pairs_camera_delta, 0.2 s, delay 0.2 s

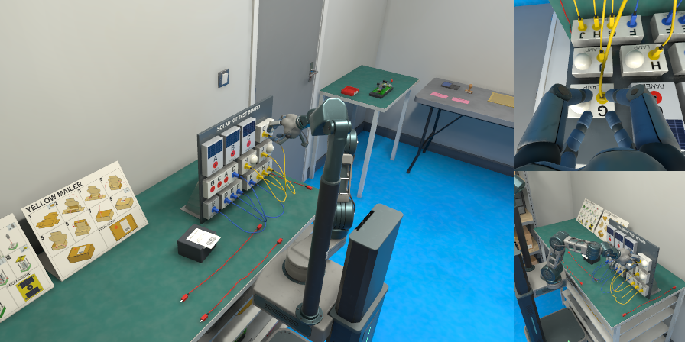R 81 -175 1966, -65 19 73, -74 -36 -56, 40, tips 0 -28 157, 28 0 158, 0 30 158, -30 0 158. Base. Camera 1214, 4 -84 -53

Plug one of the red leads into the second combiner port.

position x=+55 y=-8 z=-21 rotation rx=-4.5 ry=+14.2 rz=+4.8 grip=+1 thumb thumb_x=+0 thumb_y=+0 thumb_z=+0 index index_x=+0 index_y=+0 index_z=+0 middle middle_x=+0 middle_y=+0 middle_z=+0 ring ring_x=+0 ring_y=+0 ring_z=+0 | base forward=+0 left=+0 turn_left=+0.0
